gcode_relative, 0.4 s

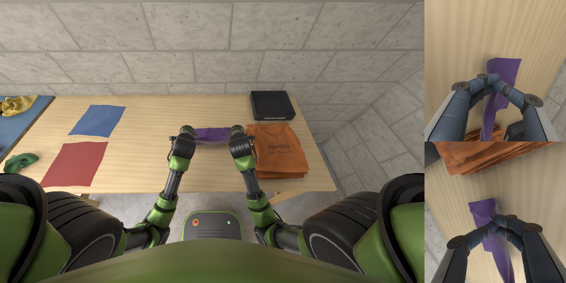R 518 -111 129, 40 0 -92, -91 8 -40, 0, tips 0 -5 142, 12 7 144, -12 6 144. L 516 114 129, 40 0 -92, 91 10 40, 0, tips 0 4 141, 12 -1 143, -12 -7 145. Base. Head 0 58. Camera 101 0 771, 53 0 -85, 0 -100 0

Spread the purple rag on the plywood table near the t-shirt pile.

T1 G91 G1 X-41.1 Y0.5 Z-38.7 A0.0 B-2.8 C-0.1 S0.0
T2 G91 G1 X-41.2 Y-0.3 Z-39.2 A0.0 B-3.2 C0.1 S0.0
